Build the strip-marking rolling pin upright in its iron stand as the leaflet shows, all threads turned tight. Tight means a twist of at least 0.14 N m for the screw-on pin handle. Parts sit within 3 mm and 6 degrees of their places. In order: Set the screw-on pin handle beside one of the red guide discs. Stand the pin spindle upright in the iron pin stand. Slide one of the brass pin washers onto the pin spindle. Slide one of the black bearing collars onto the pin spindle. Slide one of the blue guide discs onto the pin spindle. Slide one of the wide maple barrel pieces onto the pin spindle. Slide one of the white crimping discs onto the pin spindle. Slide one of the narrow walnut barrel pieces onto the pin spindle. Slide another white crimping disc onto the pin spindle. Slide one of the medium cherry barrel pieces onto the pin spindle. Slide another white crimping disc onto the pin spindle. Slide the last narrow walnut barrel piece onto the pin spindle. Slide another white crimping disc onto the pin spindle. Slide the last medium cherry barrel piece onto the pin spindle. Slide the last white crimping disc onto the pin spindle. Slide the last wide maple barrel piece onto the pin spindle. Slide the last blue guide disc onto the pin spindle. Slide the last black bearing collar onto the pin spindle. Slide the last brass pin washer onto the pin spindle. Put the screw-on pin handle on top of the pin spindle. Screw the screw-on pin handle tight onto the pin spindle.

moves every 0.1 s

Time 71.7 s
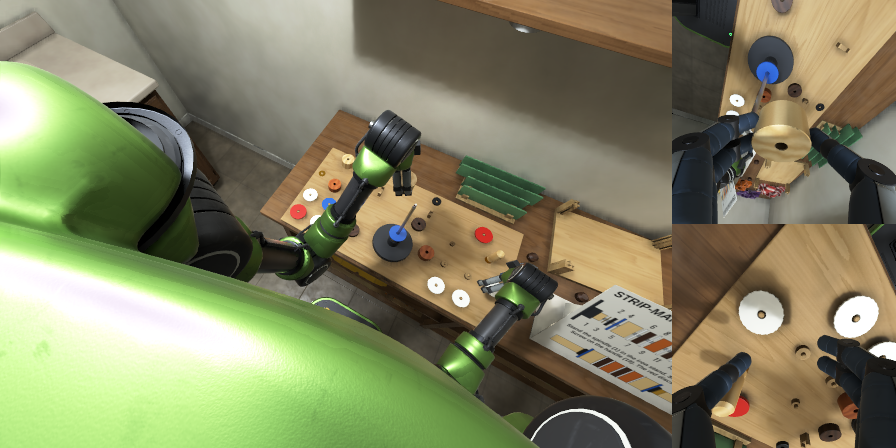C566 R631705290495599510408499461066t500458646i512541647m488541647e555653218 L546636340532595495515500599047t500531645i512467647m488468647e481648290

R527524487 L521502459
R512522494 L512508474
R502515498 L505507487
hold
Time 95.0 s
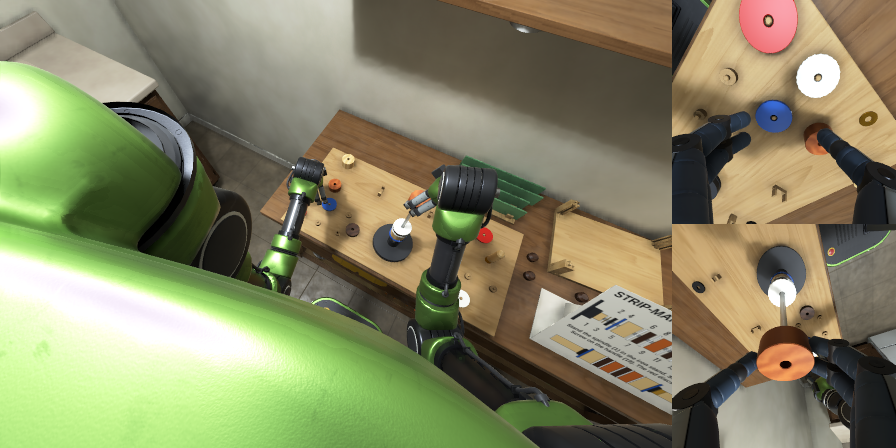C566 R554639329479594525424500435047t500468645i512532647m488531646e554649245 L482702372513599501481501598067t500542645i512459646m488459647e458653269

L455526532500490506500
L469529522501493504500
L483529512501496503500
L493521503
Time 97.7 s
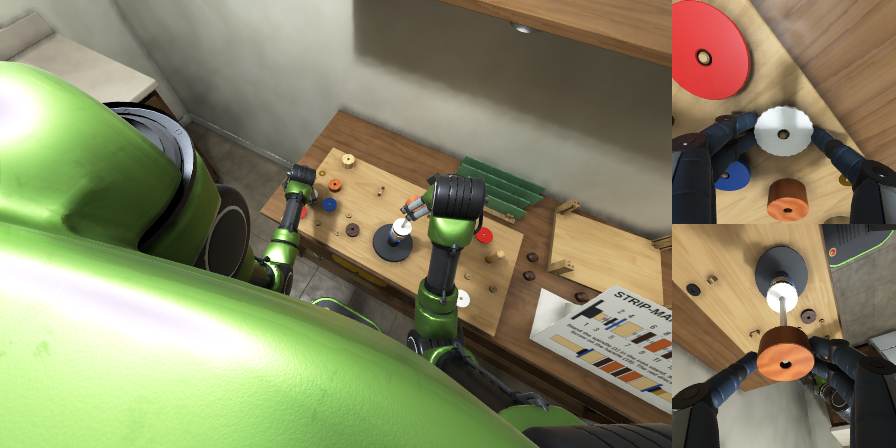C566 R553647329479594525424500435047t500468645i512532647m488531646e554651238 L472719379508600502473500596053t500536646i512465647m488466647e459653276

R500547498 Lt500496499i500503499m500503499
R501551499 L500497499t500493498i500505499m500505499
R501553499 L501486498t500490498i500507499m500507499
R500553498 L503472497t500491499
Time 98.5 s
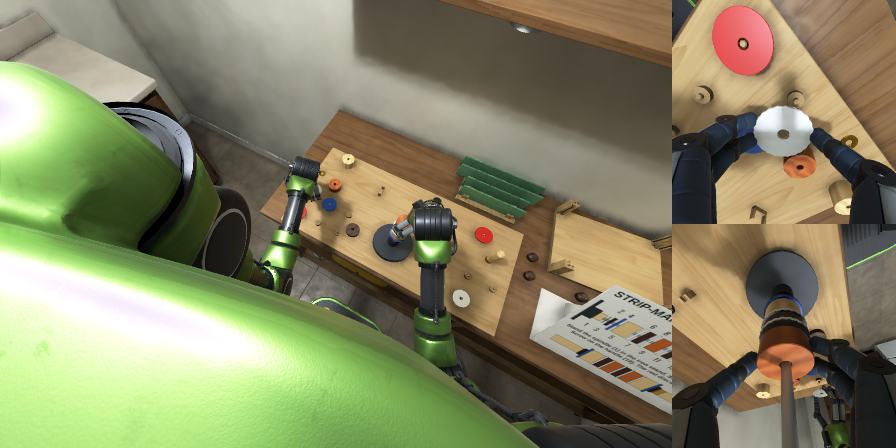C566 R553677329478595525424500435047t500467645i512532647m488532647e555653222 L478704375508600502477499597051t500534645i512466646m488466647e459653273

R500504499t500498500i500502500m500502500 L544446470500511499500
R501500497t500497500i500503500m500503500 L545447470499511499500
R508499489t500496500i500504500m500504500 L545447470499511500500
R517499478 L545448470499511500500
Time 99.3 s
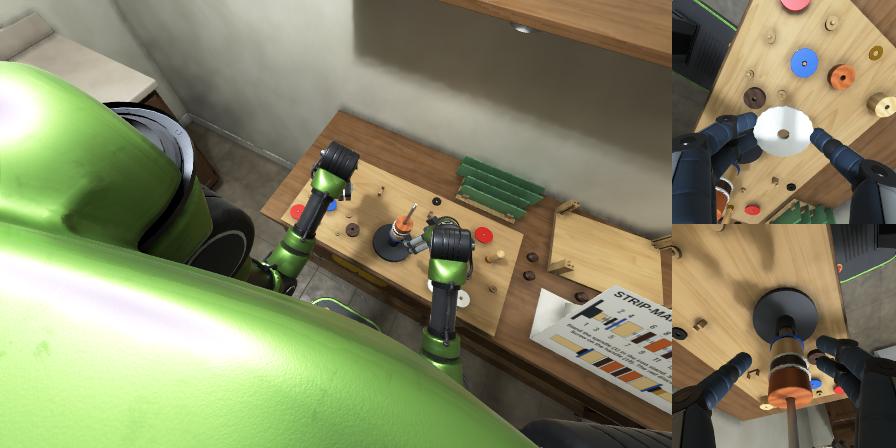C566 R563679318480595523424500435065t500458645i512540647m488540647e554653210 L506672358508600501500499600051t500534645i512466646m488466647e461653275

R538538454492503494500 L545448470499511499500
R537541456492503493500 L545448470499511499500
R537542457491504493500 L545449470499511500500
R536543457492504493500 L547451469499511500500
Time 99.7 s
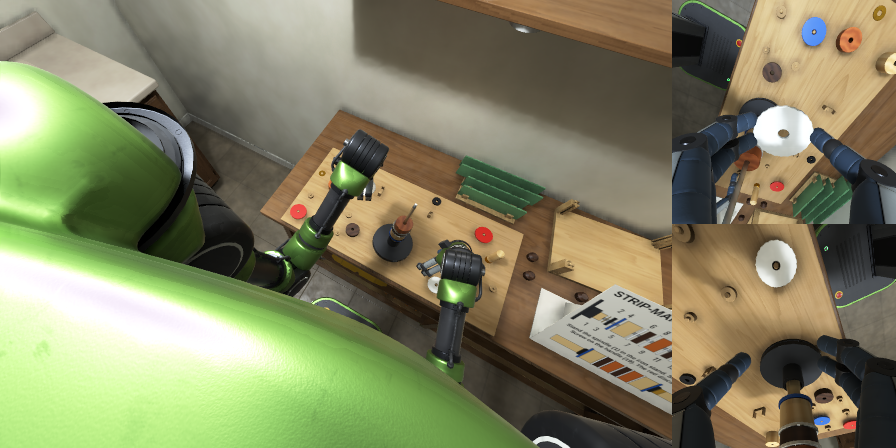C566 R577693302487598515422499438066t500457645i512541647m488541647e551652200 L523653348509600500514499599051t500534645i512466646m488466647e469652283

R533543460492503494500 L550456467500509500500
R528543466493503495500 L553463464500508500500
R518540477496502496500 L556475462
R509535487 L556486463
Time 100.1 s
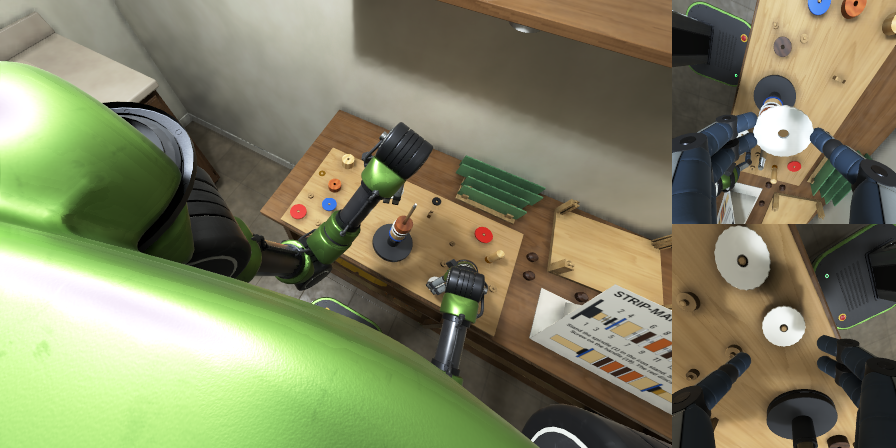C566 R587705292493599508420499440066t500457645i512541647m488541647e546650196 L537641339508600499522499597051t500534645i512466646m488466647e483649288

R503523494 L545499470
L531508479
L515509488
hold
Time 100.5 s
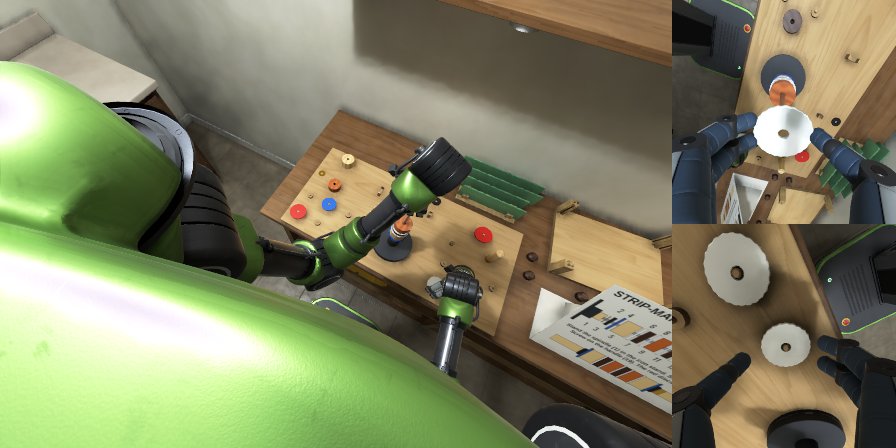C566 R588713290495600507419500441066t500457645i512541647m488541647e545650195 L552641330508600499523499597051t500534645i512466646m488466647e489647286

hold
hold
hold
hold
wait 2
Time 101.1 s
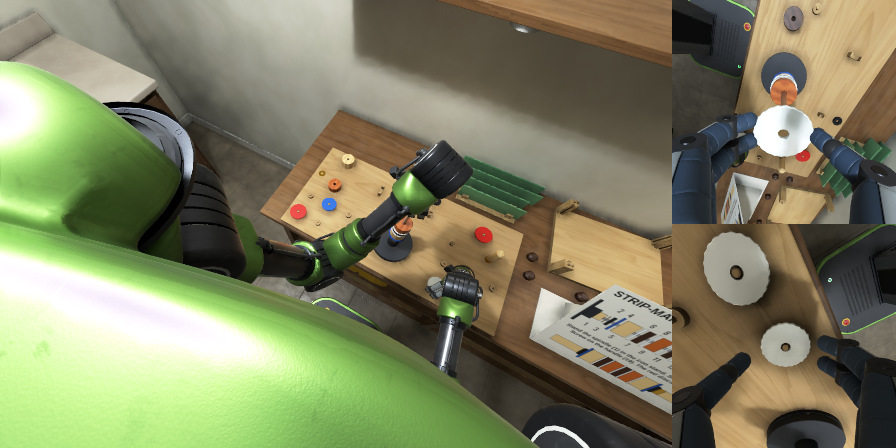C566 R588713290495600507419500441066t500457645i512541647m488541647e546650195 L553642329508600499523499597051t500534645i512466646m488466647e489647286

L498500499
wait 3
L499502500
L499505500499501500500
L498507500
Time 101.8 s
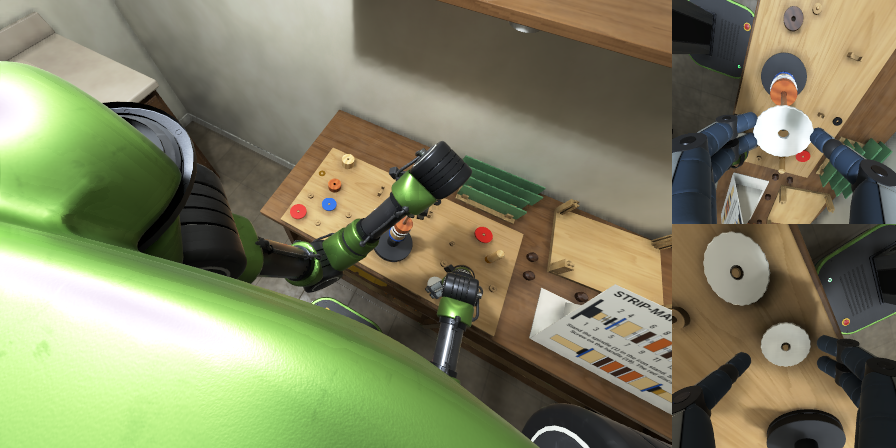C566 R588713290495600507419500441066t500457645i512541647m488541647e546650195 L553643329508600498524500597051t500534645i512466646m488466647e488647286

L498508500
L498509500
L499512499
L499514499500499498500
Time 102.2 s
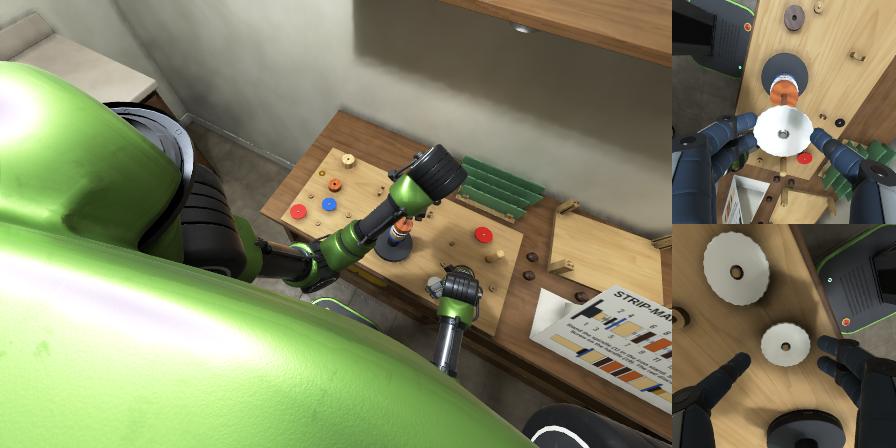C566 R588713290495600507419500441066t500457645i512541647m488541647e546650195 L552646330508600497524500597051t500534645i512466646m488466647e486648285

L499515499499500497500
L498516500499500494500
L497518500498500491500
L497518500498500489500
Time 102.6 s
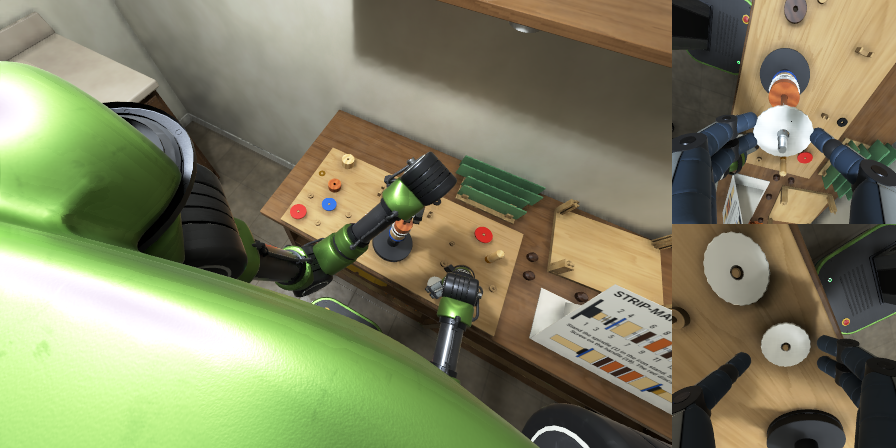C566 R588713290495600507419500441066t500457645i512541647m488541647e546650195 L552651330512599497524500597051t500534645i512466646m488466647e481650283

L497519499497500488500
L497519499497500488500
L497522499497500489500
L498529499498501491500
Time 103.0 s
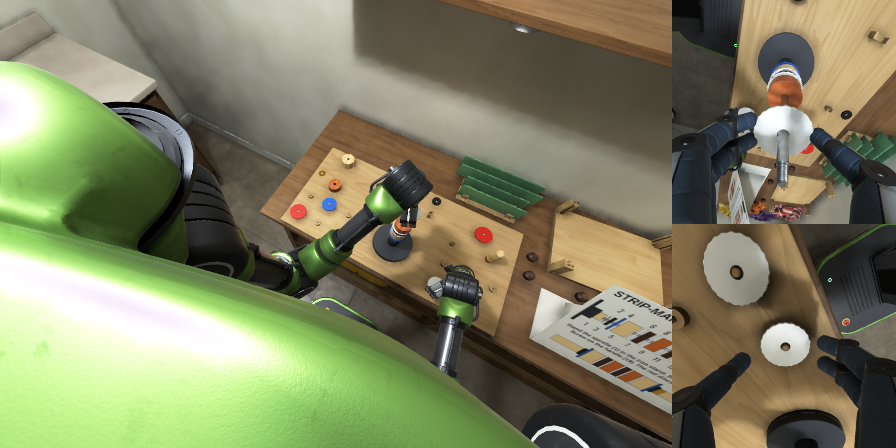C566 R588713290495600507419500441066t500457645i512541647m488541647e546650195 L552658330526596493524500597051t500534645i512466646m488466647e472652279

L498537500498501493500
L499539499
L499536499t500493499i500505499m500505499
L499525499t500498500i500502500m500502500
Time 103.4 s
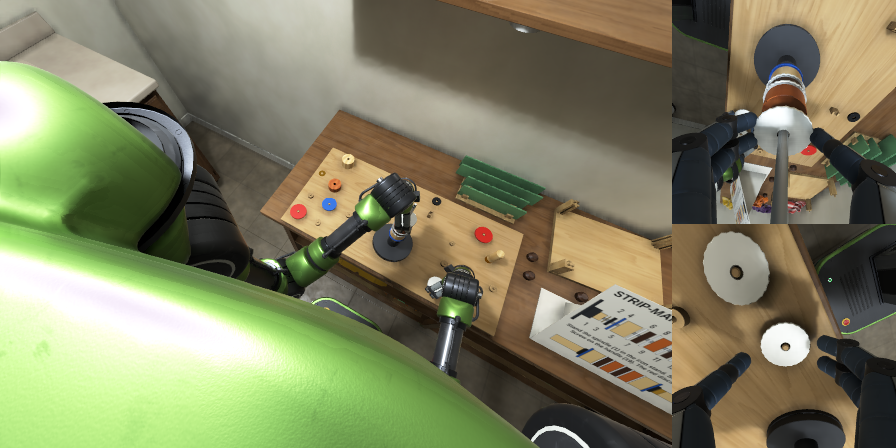C566 R589713290495600507419500441066t500457645i512541647m488541647e546650195 L552670330532594491525501597051t500534645i512466646m488466647e464653275

Lt500501500i500499500m500499500
Lt500502500i500498500m500498500
L498501500t500503500i500496500m500497500
L489499502t500504500i500495500m500496500
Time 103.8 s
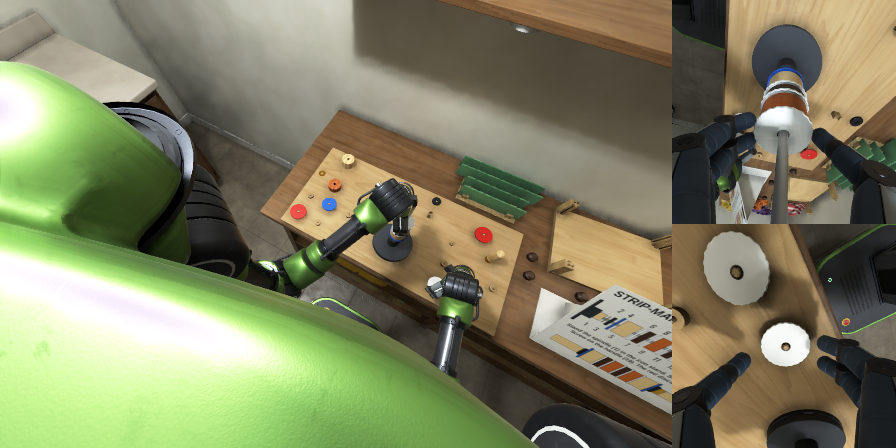C566 R588713290495600507419500441066t500457645i512541647m488541647e546650195 L552673330532594491525501597056t500537645i512464646m488464647e463653274

L477499505i500497500
L462502510500499500500i500499500
L451509513500499501500
L449521515501498502500
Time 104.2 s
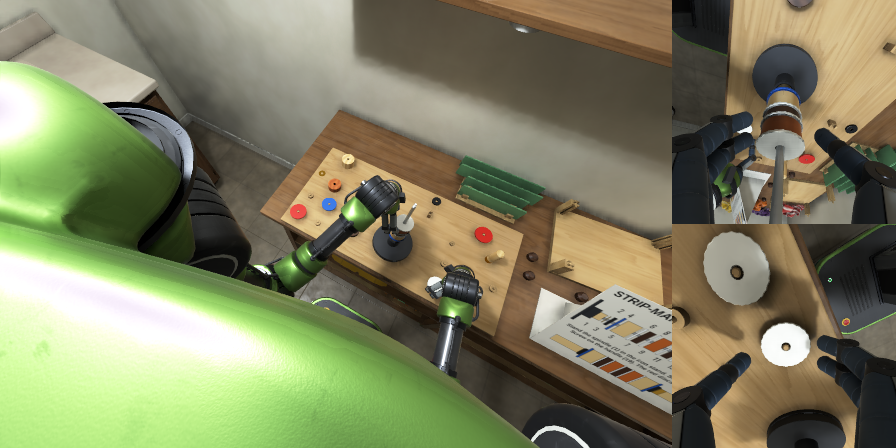C566 R588713290495600507419500441066t500457645i512541647m488541647e546650195 L542674332532594491524501597062t500540645i512461646m488461647e457653271

L451534515501497502500
L457545514501496503500
L460550514501496503500
L462552513501496503500
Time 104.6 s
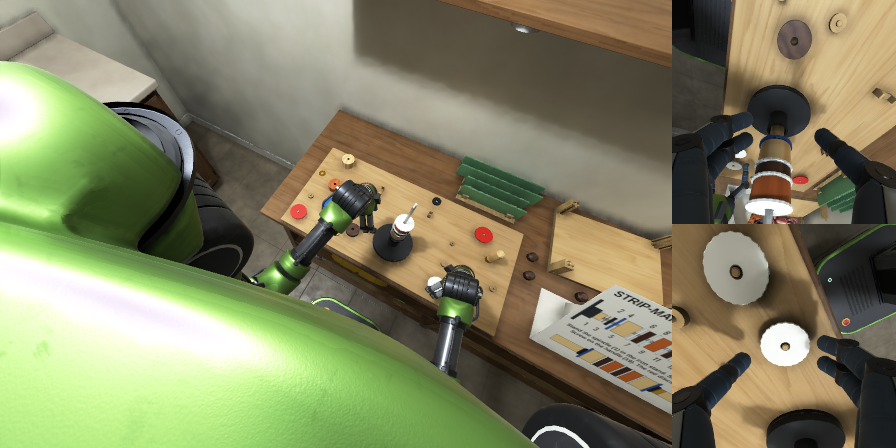C566 R589713290495600507419500441066t500457645i512541647m488541647e546650195 L528687337529595493521501598062t500540645i512461646m488461647e450653263

L463552513501496503500
L468550511501496503500
L474547509501497503500
L483541505
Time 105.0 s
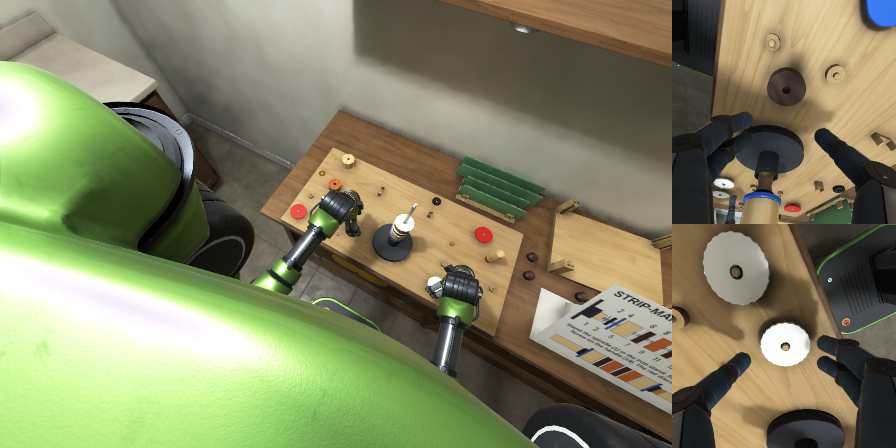C566 R589713290495600507419500441066t500457645i512541647m488541647e546650195 L517703341527596494517501599062t500540645i512461646m488461647e448652257

L491534502501499501500
L497522500
hold
hold
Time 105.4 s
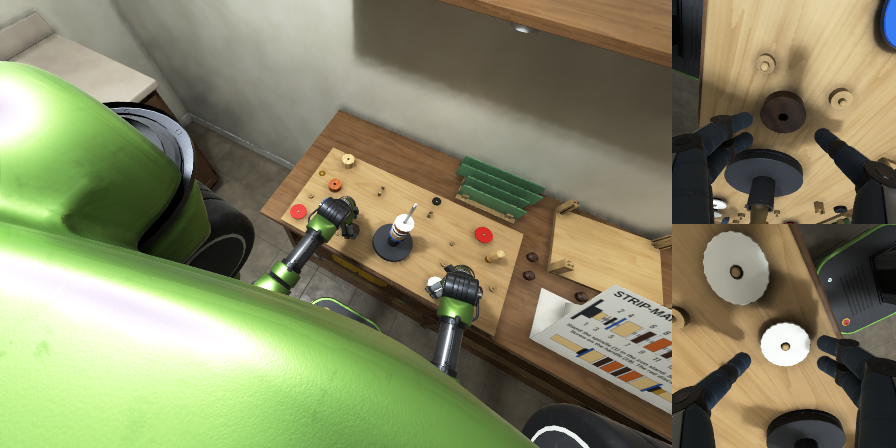C566 R589713290495600507419500441066t500457645i512541647m488541647e546650195 L515712342526596495516501599062t500540645i512461646m488461647e448652257

hold
hold
L499506499
L499512499501499500500
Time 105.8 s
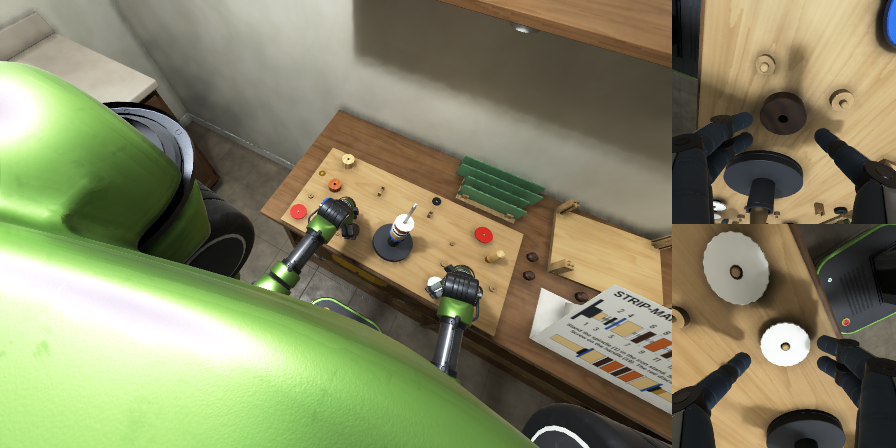C566 R589713290495600507419500441066t500457645i512541647m488541647e546650195 L515713342526596495516500599062t500540645i512461646m488461647e448652257

L499516499
L500516499t500496500i500504500m500504500
L500512500t500495500i500505500m500505500
L500507500t500495500i500505500m500505500
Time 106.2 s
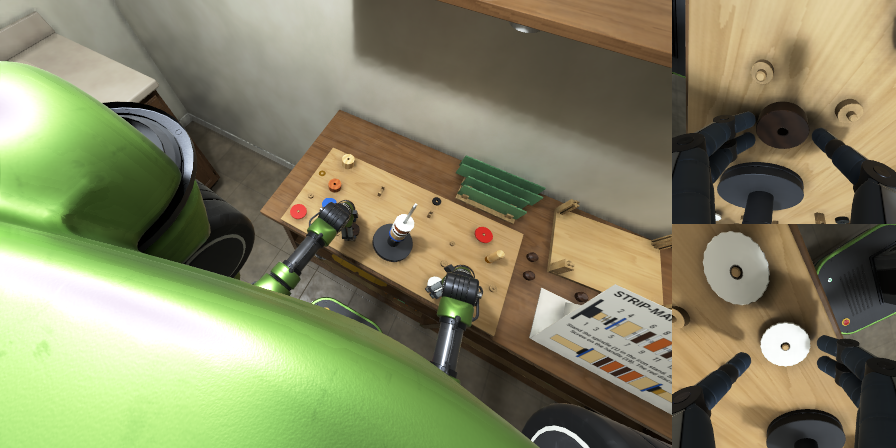C566 R589713290495600507419500441066t500457645i512541647m488541647e546650195 L515718342526597496515500599055t500536645i512464646m488464647e448652257

L500503500t500495500i500505500m500505500
Lt500495500i500505500m500505500
Lt500495500i500505500m500505500
Lt500499500i500500501m500501500
Lt500496499i500502500m500503499
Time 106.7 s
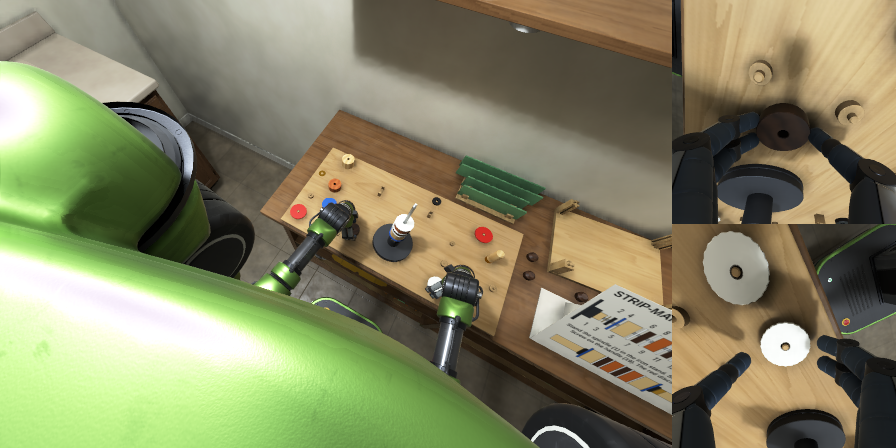C566 R589713290495600507419500441066t500457645i512541647m488541647e546650195 L515719342526597496515500599049t500533646i512467647m488467647e448652257

L499498499t500493498i500505499m500505499
L500487499t500491498i500507498m500507498
L501472498
L506454497t500491499i500507499m500508499
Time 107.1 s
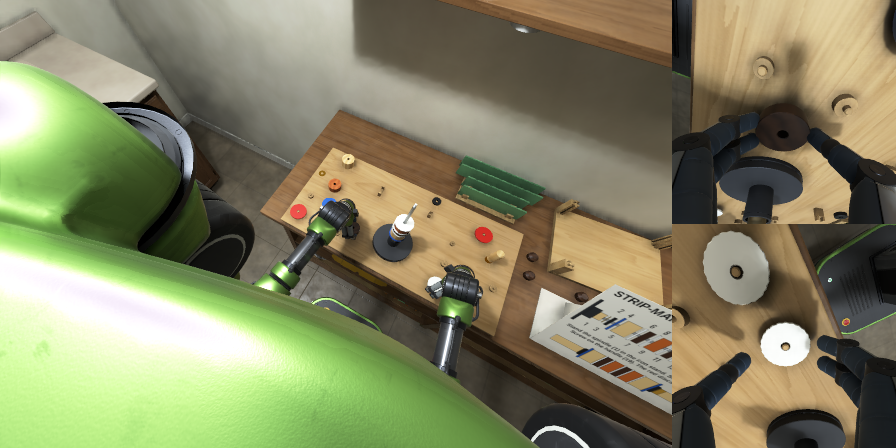C566 R589713290495600507419500441066t500457645i512541647m488541647e546650195 L515714342526597496515500599047t500532645i512468646m488468646e448652257

L511441495
L516432494
L519429493
L520429493
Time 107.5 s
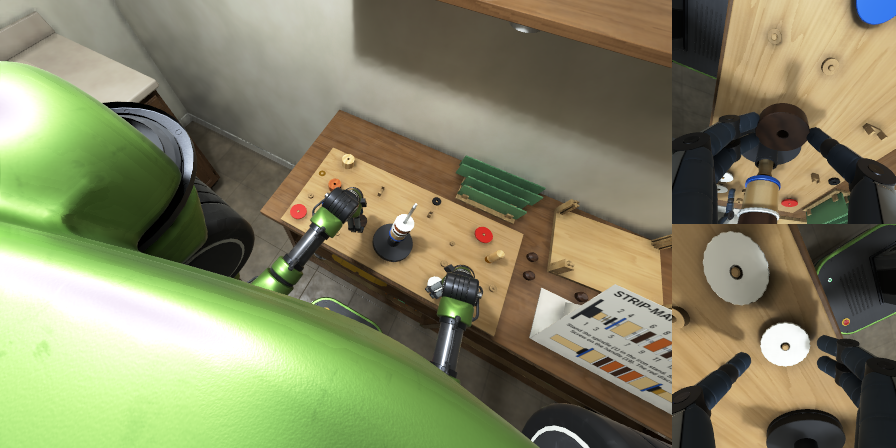C566 R589713290495600507419500441066t500457645i512541647m488541647e546650195 L520693340526597497515499599047t500532645i512468647m488468647e448652259

L520430492
L521429492
L521429491
L521429491
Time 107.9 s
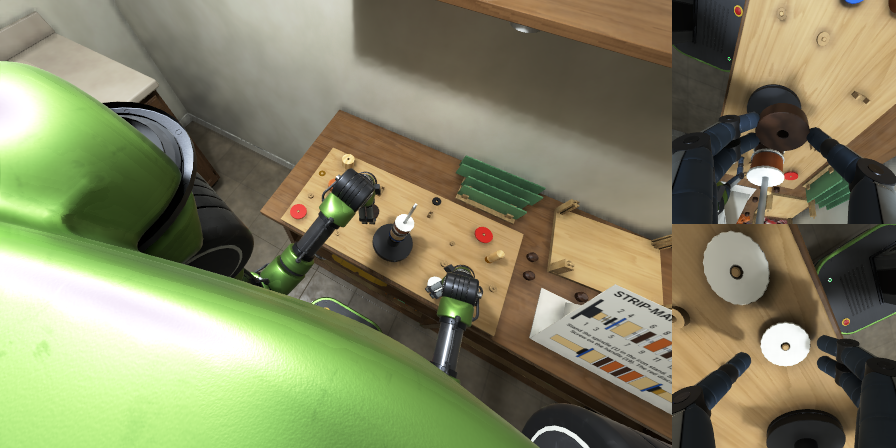C566 R589713290495600507419500441066t500457645i512541647m488541647e546650195 L527670338526597497515499599047t500532645i512468647m488468647e453653266

L521430492
L521430492
L523431491
L529434489
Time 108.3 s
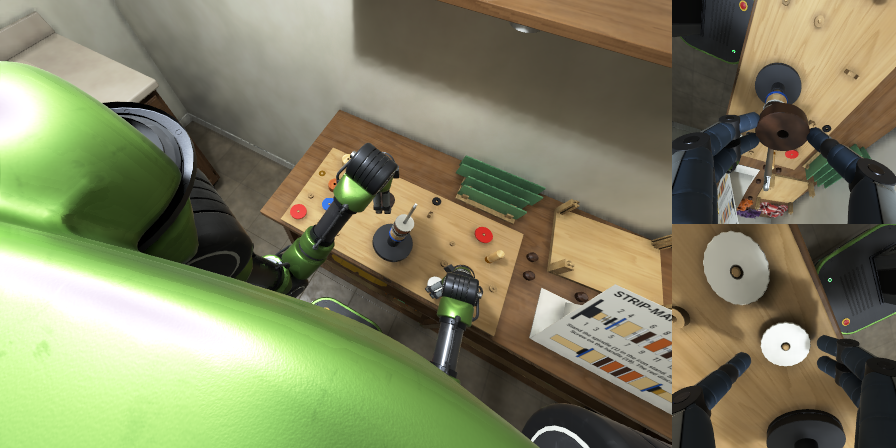C566 R589713290495600507419500441066t500457645i512541647m488541647e546650195 L533650336526597497515499599047t500532645i512468647m488468647e466653278

L536442486
L544460484
L547481483
L536501486t500492498i500510498m500507499
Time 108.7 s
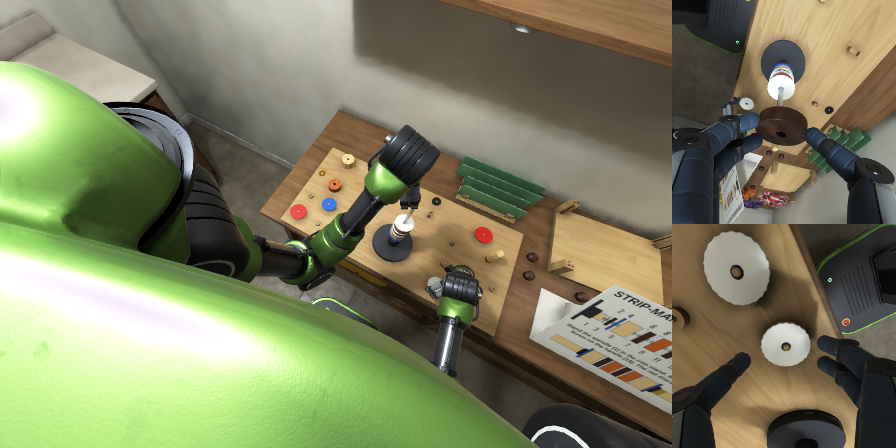C566 R588713290495600507419500441066t500457645i512541647m488541647e546650195 L548635331526597497515499599043t500530645i512468647m488471646e483648287

L522514491
L508514496
hold
L499503499
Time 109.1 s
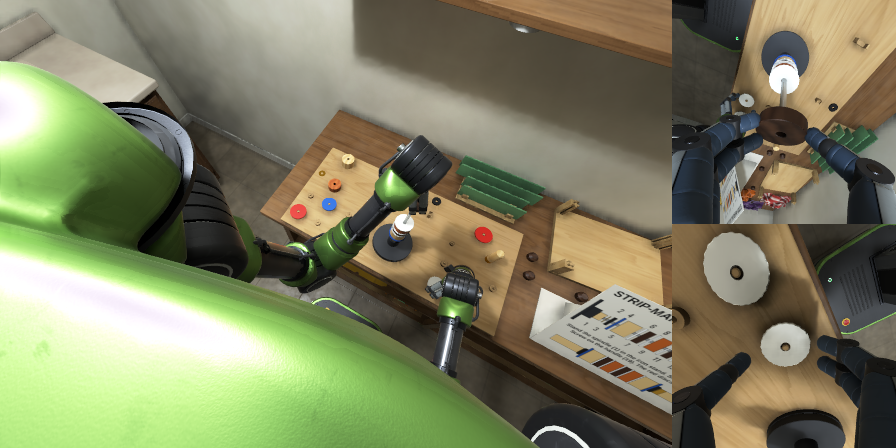C566 R588713290495600507419500441066t500457645i512541647m488541647e546650195 L552639330526597497515499599042t500530645i512469647m488472647e484649286

R499500500
hold
hold
L498500500498500499500
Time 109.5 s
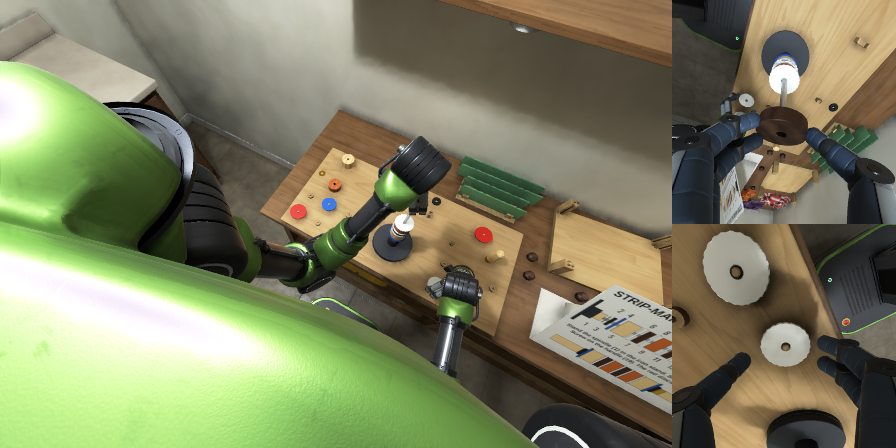C566 R588713290495600507419500441066t500457645i512541647m488541647e546650195 L552639330526597496515500599042t500530645i512469647m488472647e484649286

L497500500497500495500
L496500501495500492500
L495500501494500490500
L496499501494500490500
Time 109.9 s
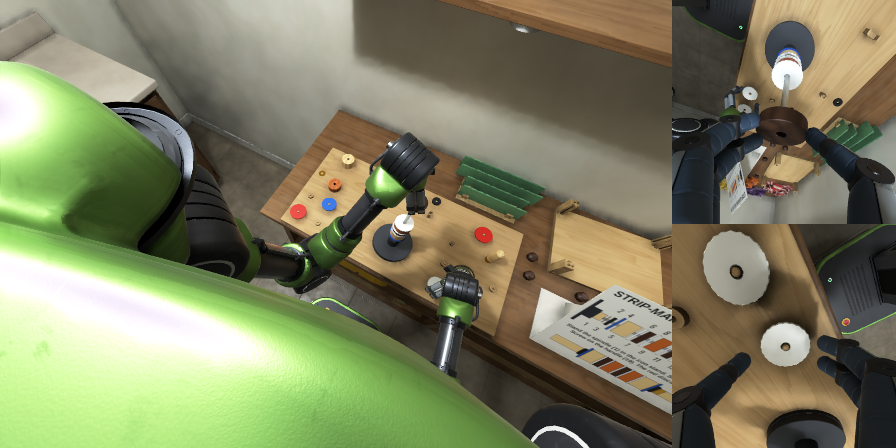C566 R588713290495600507419500441066t500457645i512541647m488541647e546650195 L552639330534594491515504599042t500530645i512469647m488472647e481649286

L496500501494500490500
L496500501494500490500
L496500501493500489500
L496502500494500490500
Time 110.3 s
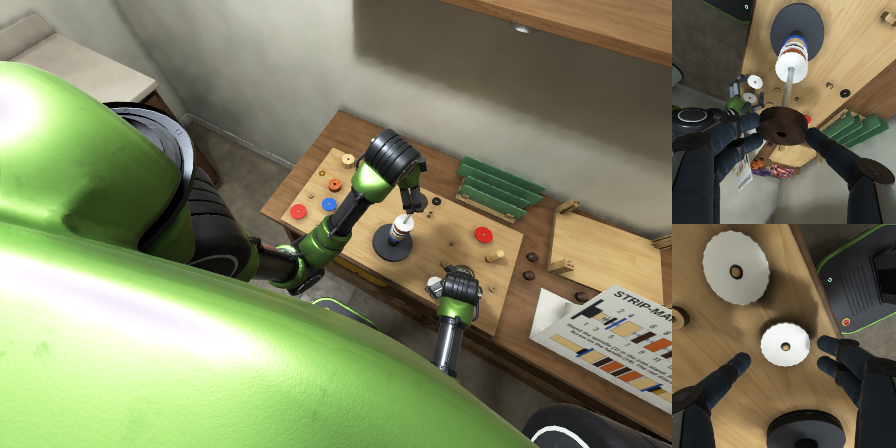C566 R588713290495600507419500441066t500457645i512541647m488541647e546650195 L551640330544588485516509598042t500530645i512469647m488472647e476651285

L497503500496500493500
L497505499497500496500
L498506499499500498500
L499507499
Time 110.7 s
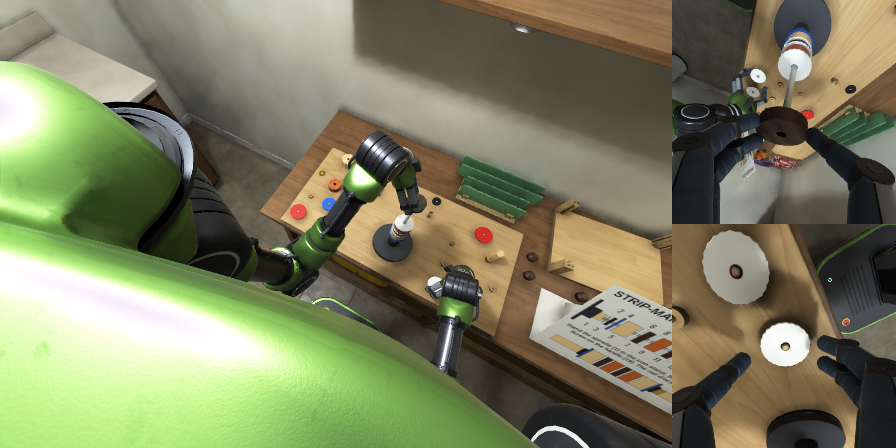C566 R588713290495600507419500441066t500457645i512541647m488541647e546650195 L550641330549586482517511598042t500530645i512469647m488472647e473651284

L499507499
L499507499
L499507499
L499507499
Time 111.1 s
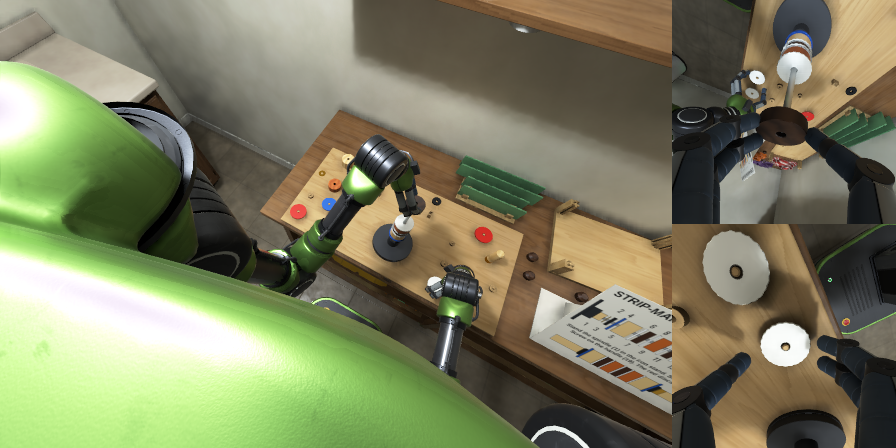C566 R588713290495600507419500441066t500457645i512541647m488541647e546650195 L550644330549586482517511598042t500530645i512469647m488472647e471652282

L499507499
L499506499
hold
hold
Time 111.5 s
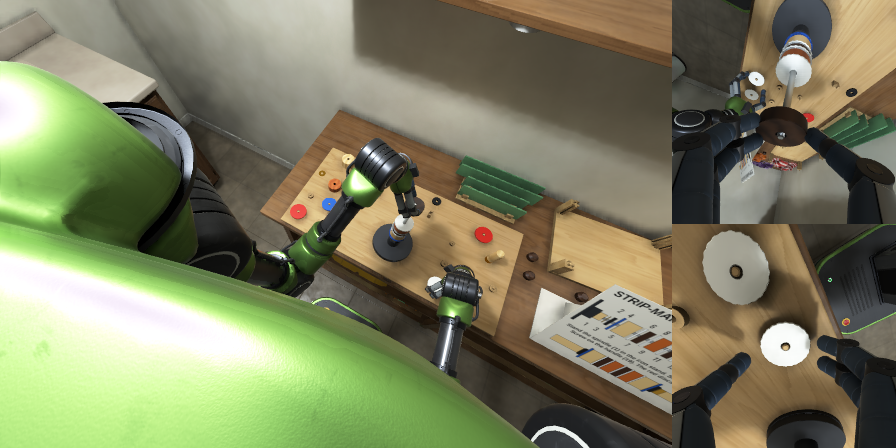C566 R588713290495600507419500441066t500457645i512541647m488541647e546650195 L550646330549586482517511598042t500530645i512469647m488472647e470652281

hold
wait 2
R499506499 L500505499502500503500
R498512500499500500500 L501511499504500505500
R498517500 L501517498506500508500
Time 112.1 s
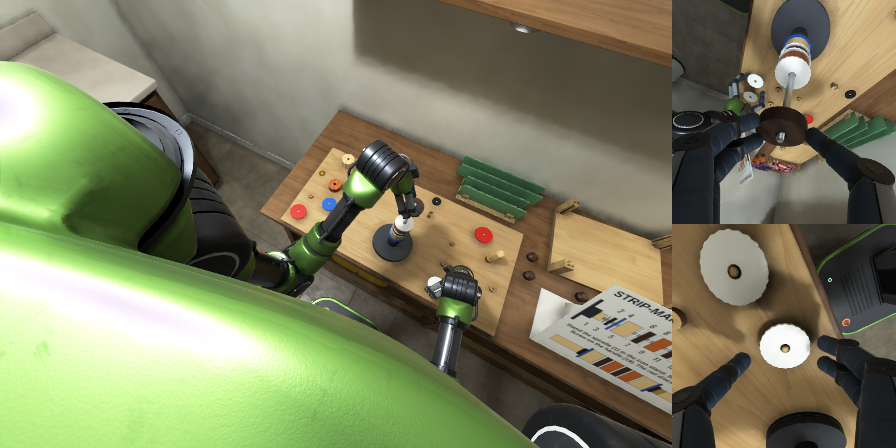C566 R588715290495600507419500441066t500457645i512541647m488541647e546650195 L551647330547587484516510598042t500530645i512469647m488472647e470652281

R499516500t500504500i500496500m500496500 L501519498507500509500
R499512499t500505500i500495500m500495500 L501521497508500509500
R499507499t500505500 L501522498508500509500
Rt500505500i500495500m500495500 L501530498507500508500
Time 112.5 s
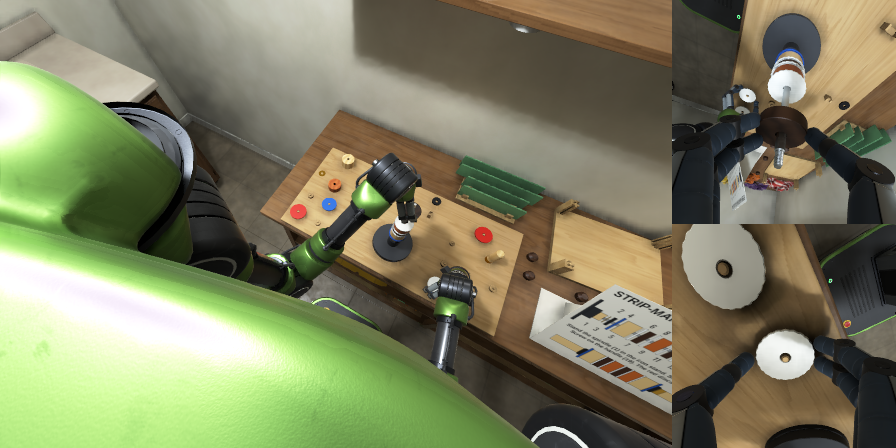C566 R588719290495600506419499441059t500462645i512537647m488537647e546650196 L551654330538592491516503599042t500530645i512469647m488472647e469652279

Rt500505500i500495500m500495500 L501537498505500506500
Rt500505500i500495500m500495500 L500541499503500504500
Rt500501500i500499500m500499500 L499539499t500494499i500507499m500505499
Rt500504499i500497499m500497499 L499529500t500498500i500502500m500502500
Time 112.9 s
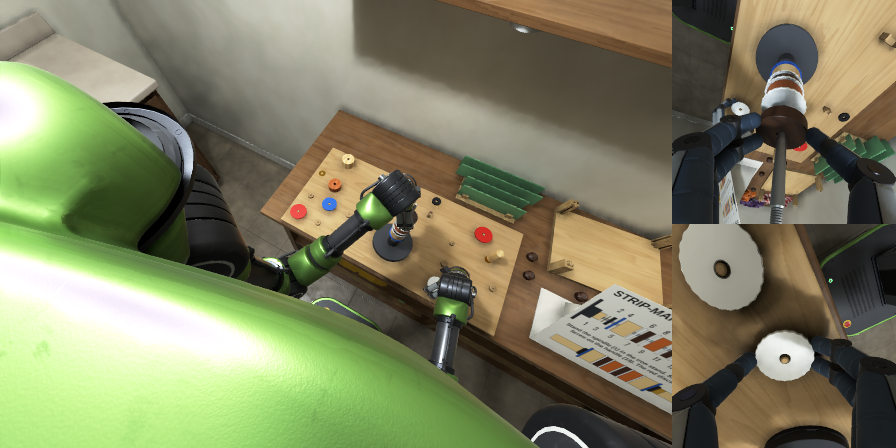C566 R588719290495600506419500441053t500464646i512535647m488534647e547650197 L552665330533594494516501599043t500530645i512469647m488472646e466653276

R500498500t500507499i500495499m500495499 L499519500t500501500i500499500m500499501
R500487500t500510498i500493499m500493499 L499507500t500502500i500498500m500498501
R498472501 L497504499t500503500i500496500m500496501
R494455506500498500500i500492499m500492499 L487503501t500504500i500496500m500495501
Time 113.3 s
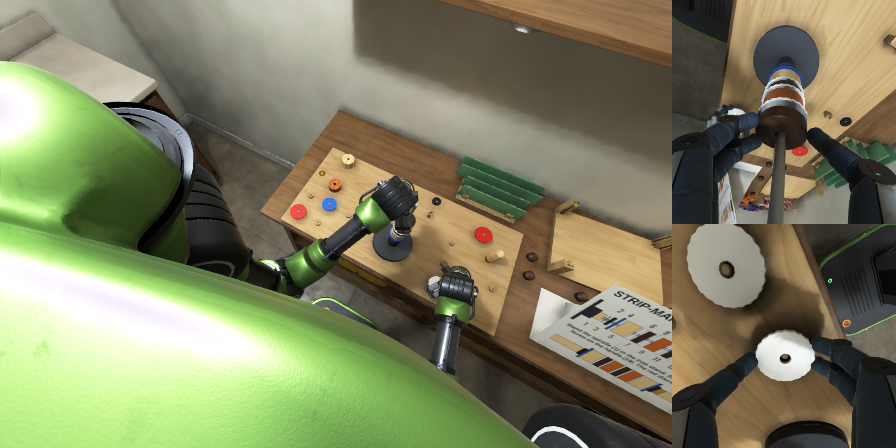C566 R588717290495600506419499441052t500466645i512534647m488534647e546650196 L551668330533594494516500599046t500532645i512467647m488471646e464653275

R489442512500496500500 L475503505t500508500i500493500m500489501
R485435518500495500500 L459504512500498501500m500489501
R481432521500494500500 L449507520501496500500i500497500m500490501
R479432522500493500500 L448512531501492500500m500498500
